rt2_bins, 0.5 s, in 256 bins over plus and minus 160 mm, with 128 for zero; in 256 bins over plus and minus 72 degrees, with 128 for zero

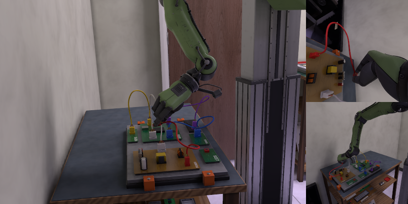R 146 -622 933, -41 -43 -80, 59 -80 12, 1, tips 15 36 124, 16 58 125, 6 45 62, -10 43 56. Base. Camera 1052 -966 1271, -90 33 -27, 35 93 -5

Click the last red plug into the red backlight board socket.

0 139 192 92 160 123 152 255 128 128 128 128 128 128 128 128 128 128 128 128 128 128 128
